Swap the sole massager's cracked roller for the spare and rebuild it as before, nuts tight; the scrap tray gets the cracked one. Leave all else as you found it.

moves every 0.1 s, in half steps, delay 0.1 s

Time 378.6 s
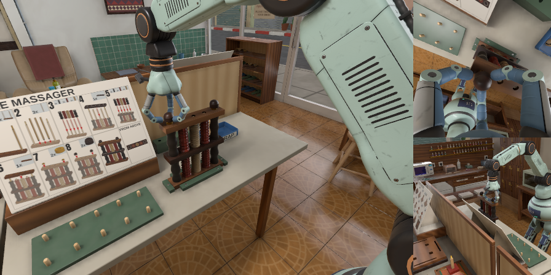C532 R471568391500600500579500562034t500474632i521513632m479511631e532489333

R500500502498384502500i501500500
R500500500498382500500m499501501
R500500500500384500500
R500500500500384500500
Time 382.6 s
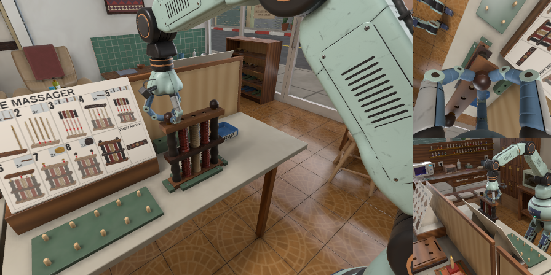C532 R471568392499600500446500584026t500478632i518510632m483510631e532489333

R500500498500616498500
R498500498502616500500
R498498498502618500500
R498498498500616500500
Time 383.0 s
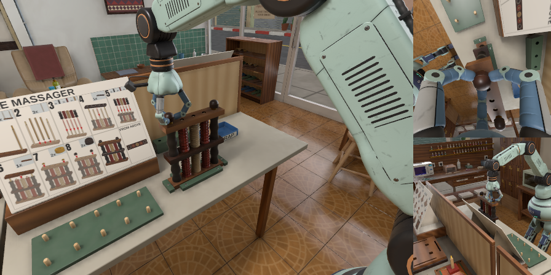C532 R471568392500600500541500591025t500478632i518510632m483510631e532489333

R498500498500616500500
R500500498500618500500
R500500498502618500500
R498498500502616498500t500504498i493496496m505496497
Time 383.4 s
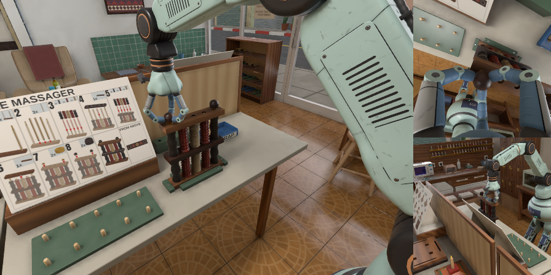C532 R471568391499600500596501527025t500478632i518510632m483510631e533488333

R498498500500616498500t500502499i497499499m502499499
R498500500500600500500t500499500i501501500m499501500
R500500500500520500500t500497500i502501500m497502500
R500500500500432500500t500496500i503502500m497502500
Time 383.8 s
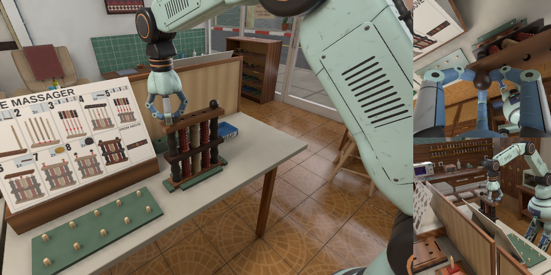C532 R471568391500600500594500466028t500478632i519511632m482511632e532489333

R500500500500392500500
R500500500500384502500
R502500500500384502500m499501500
R502500502500384500500m498501500
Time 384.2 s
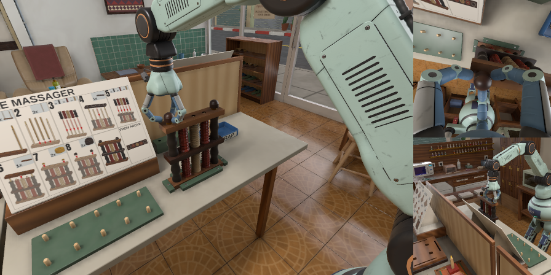C532 R471568391499600500586500552034t500474632i522513632m479513632e533488333

R500500502500382500500i501500500
R498500502498384500500
R498500500498382500500
R500500500500384500500m499500501
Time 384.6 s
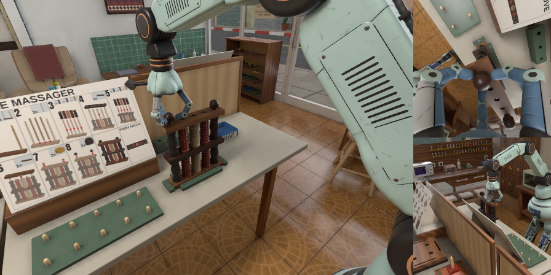C532 R471568392500600500515500599036t500474632i523513632m478513632e532489333

R500500500500384502500
R500500500500384502500
R498500500500384500500
R498500500500384500500
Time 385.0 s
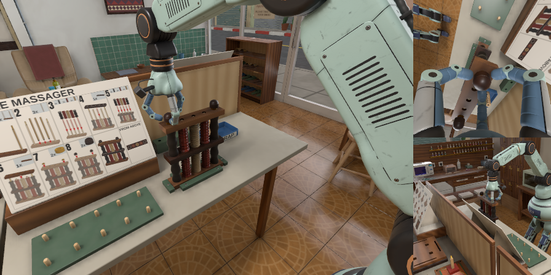C532 R471568392499600500442499582037t500474632i523513632m477513633e533488333

R498500500500382500500
R500500500500384500500
R500500498500382500500
R500500498500384500500
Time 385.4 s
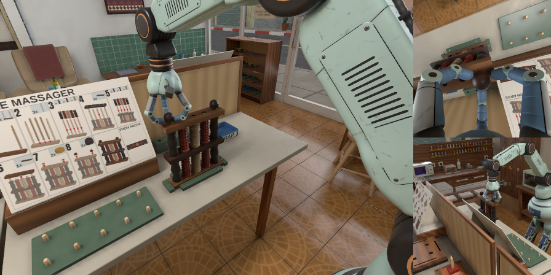C532 R471568392499600500400499496037t500474632i523513632m477513633e532489333

R500500500500386500500
R500500500500384500500
R500500500500382500500
R500500498500384500500
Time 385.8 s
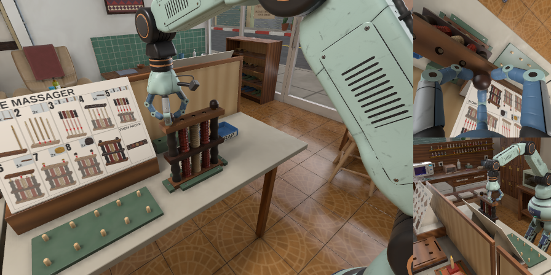C532 R471568391500600500438500421037t500474632i523513632m477513633e532489333

R500500498500384500500
R500500498500384500500t500505501i496498501m505498500
R502500500500384500500
R502500500498390500500t500504500i496498500m505497500
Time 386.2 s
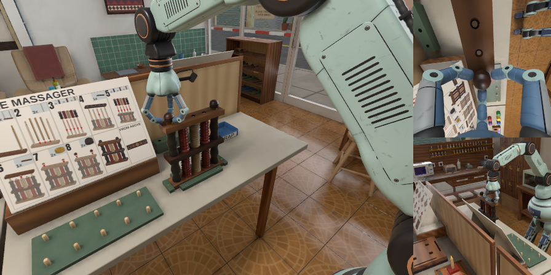C532 R471568391500600500520500402031t500477633i521512633m480512633e532489333

R500500500498430500500t500499499i499499499m501499499
Rt500502498i496497497m504498497
Rt500505497i492495495m507496495
hold
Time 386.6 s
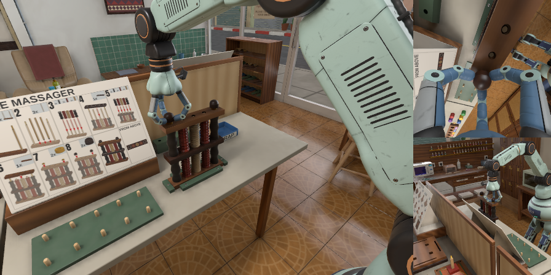C532 R471568391500600500549500413027t500478632i519511632m482510631e532489333

R500498500500508500500t500505497i491495495m507496496
R500498500500548500500t500509495i487492491m512493492
R500498500502592500500t500511493i484491488m514492490
R500498500502612500500t500512492i483491487m515492489
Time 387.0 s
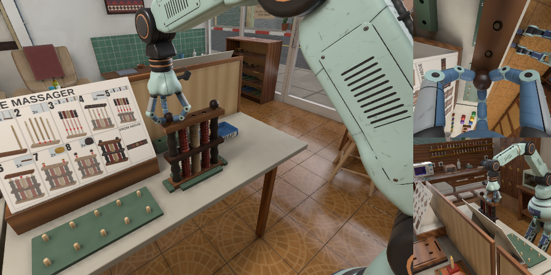C532 R471568391500600500526500403025t500478632i518510632m483510631e532489333

R500498500500616500500t500514491i481489485m517491487
R500498500500618500500t500515490i479488483m519489485
R500498500500616498500t500516489i478488482m520489484
R500498500500618498500
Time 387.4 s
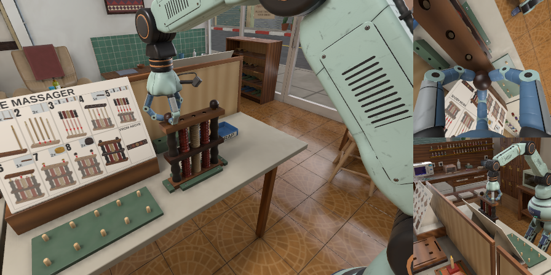C532 R471568391500600500435500424025t500478632i518510632m483510631e532489333

R500498500500618500500m519489485
R500498500500616500500i479488483
R500498500500616500500
R500498500500616500500t500515490i480488484m518490486
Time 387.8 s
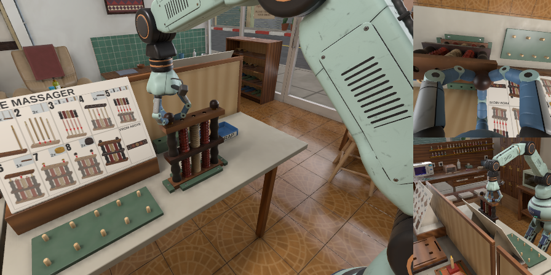C532 R471568392500600500400500490025t500478632i518510632m483510631e532489333

R500498498500618500500
R500498498500616500500
R500498498500616500500
R500498498500618500500t500514490i481489485m517490487
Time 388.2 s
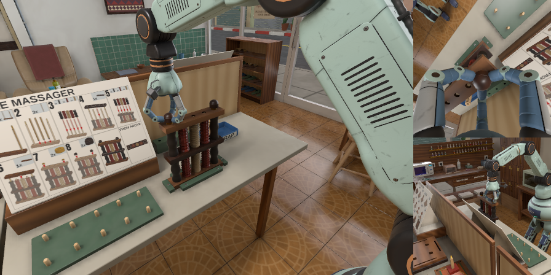C532 R471568392500600500438500578025t500478632i518510632m483510631e532489333

R498498498500616500500
R498498498500616500500
R500498498502616500500
R500498498502618500500
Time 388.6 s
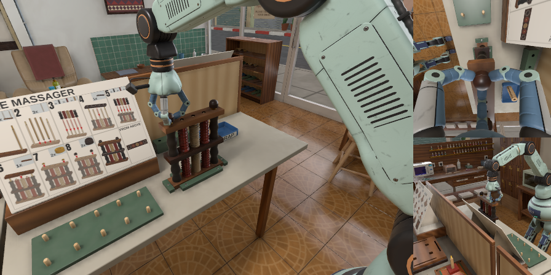C532 R471568392500600500509500600025t500479632i518510632m483510631e532489333

R498498498500616500500
R498498498500616500500
R500498498500616498500
R500498498500616498500
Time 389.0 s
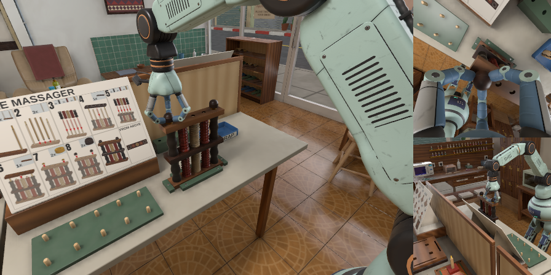C532 R471568392500600500582500557025t500479632i518510632m483510631e533489333

R498498498502616500500t500511493i485491489m513492491
R498498498502618500500t500504498i494497497m505497497
R500498498500602500500t500499500i501500500m499500500
R500498500500520500500t500497500i503502500m497502500
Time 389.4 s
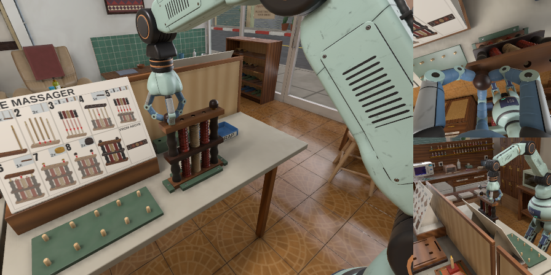C532 R471568391499600500595501467026t500478632i519511632m483510631e533488333

R500500500500436500500t500495500i503502500m496502500
R500500502500396500500
R500500502500388500500
R502500500500388500500m499501500
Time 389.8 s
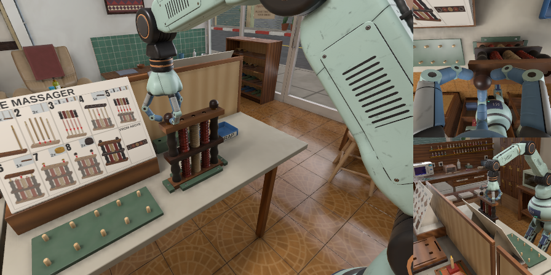C532 R471568391499600500598500519034t500474632i522513632m479512631e533488333

R502500500500388500500m499501501
R500500502500388500500i501501500m499501501
R498500502498386500500m499501501
R498500500498388500500
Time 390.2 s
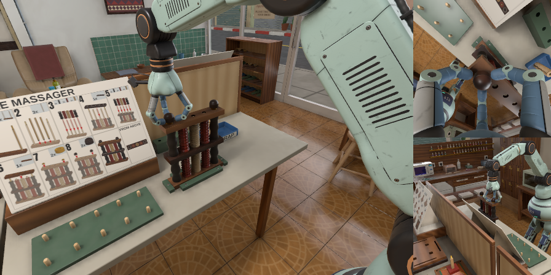C532 R471568392500600500542500591036t500473632i523513632m478513632e532489333

R500500500500388502500m499500500
R500500500500388502500m499500500
R500500500500388500500
R498502500500388500500
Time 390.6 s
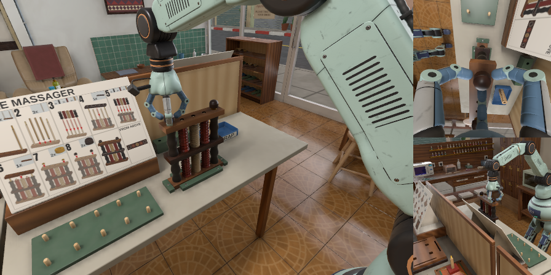C532 R471568392499600500470500595037t500473632i523513632m477513632e533488333

R498500500500388500500
R500500500500386500500
R500500500500386500500
R500500500500388500500
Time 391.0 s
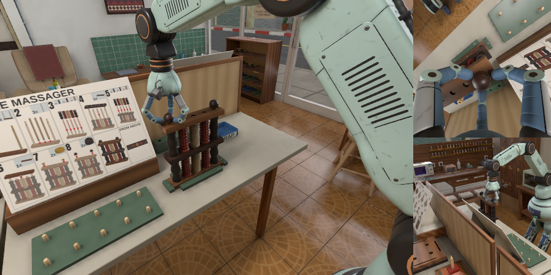C532 R471568392500600500409499541037t500473632i523513632m477513632e532489333

R498500500500388500500
R498500498500388500500
R500500498500388500500
R500500498500386500500
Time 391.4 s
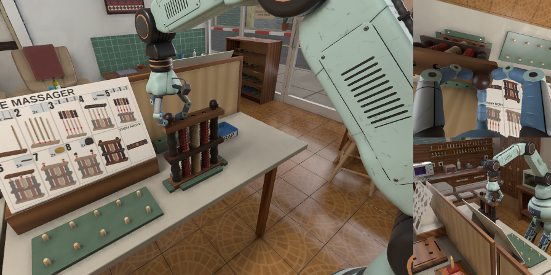C532 R471568391500600500409500459037t500473632i523513632m477513632e532489333

R500500500498388500500
R500500500498388500500
R502500500500388500500t500505500i496497500m504498500
R502500498500386502500
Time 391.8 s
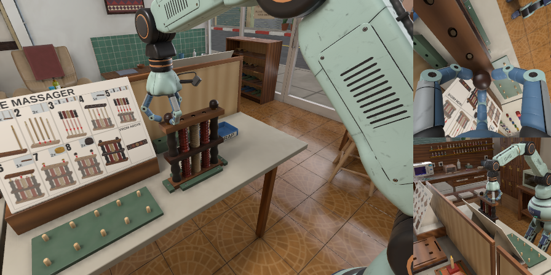C532 R471568391500600500470500405037t500473632i523513632m477513632e532489333

R500500498500394502500i496497500m504498500
R500500500500412500500t500498500i498499500m502499500
R500500500500444500500t500505497i491495495m508495495
R500500500500514500500t500513493i483491488m516491488
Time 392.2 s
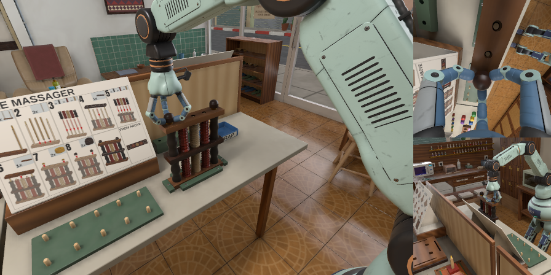C532 R471568391500600500543500410028t500477632i519511632m482510632e532489333

R500500500500582500500t500517489i478487481m521488482
R500498500502612500500t500514491i481489484m518490486
R500498500500616498500t500516490i479487482m520489484
R500498500500618500500
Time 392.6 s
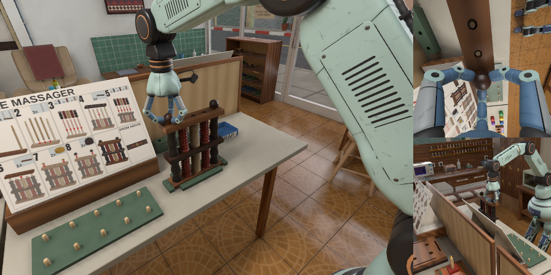C532 R471568391500600501484500401025t500478632i518511632m483510631e532488333

R500498500500616500500
R500498500500616498500
R500498500500618500500
R500498500500618500500
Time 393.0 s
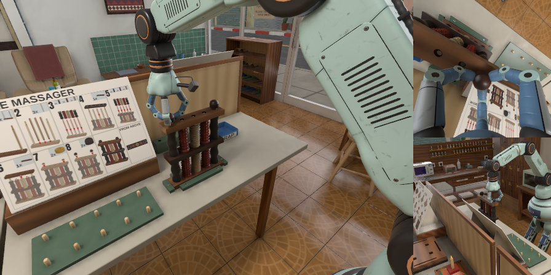C532 R471568392500600501414500449025t500478632i518511632m483510631e532489333

R500498500498618500500
R500498500500618500500
R500498500500616500500t500515490i480488483m519489485
R500498498500616500500
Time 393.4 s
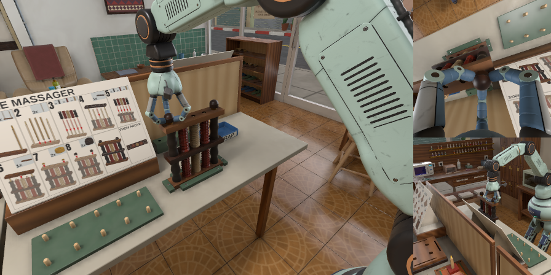C532 R471568392500600500406500534025t500478632i518511632m483510631e532489333

R500498498500616500500
R500498498500618500500
R500498498500616500500
R500498498500616500500
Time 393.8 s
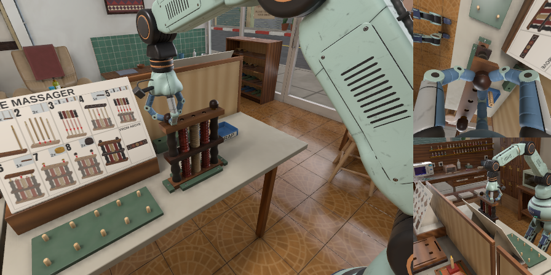C532 R471568392500600500466500594025t500478632i518511632m483510631e532489333

R498498498502616500500
R498498498502616500500
R498498498500616500500i480488484m519490486
R500498498500616500500
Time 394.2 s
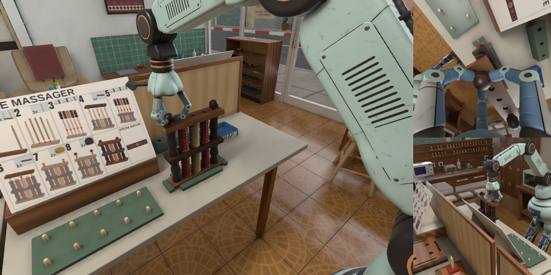C532 R471569392500600500559500581025t500478632i518511632m484510631e532489333

R500498498500618498500
R498500498502618498500
R498500498502614500500t500514490i478491484m515487486
R500500498500586500500
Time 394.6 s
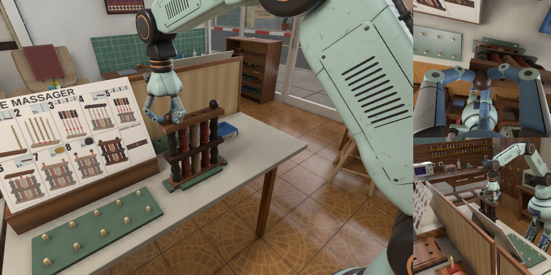C532 R471568391500600500598500518026t500479631i521505632m487515631e532489333

R500500498500556500500t500512492i476499485m510481487
R500500500500542500500t500511493i476500486m509480488
R500500500500494500500i475501486m508479488
Ri475501486m508478488
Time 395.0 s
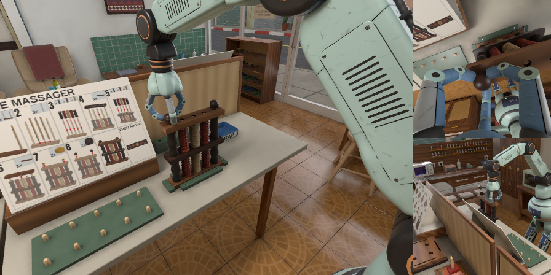C532 R471568391500600500599500485026t500479631i521505632m487516631e533489333

R500500498500490500500
Ri478500487m510479487
hold
hold
